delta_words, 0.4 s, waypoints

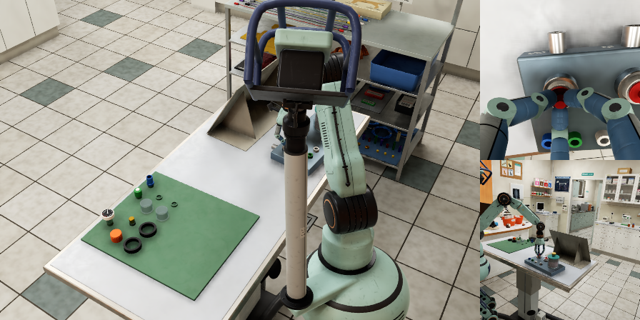R 175 1150 1470, 0 100 0, 95 0 31, 9, tips 0 -12 146, 11 6 147, -10 6 147. Base. Camera 1225, 0 64 76, 100 0 0

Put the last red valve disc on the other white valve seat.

R left 2 up 20 near 1 tipaway 0 open 45t500478500i519511500m478513498 B500500500
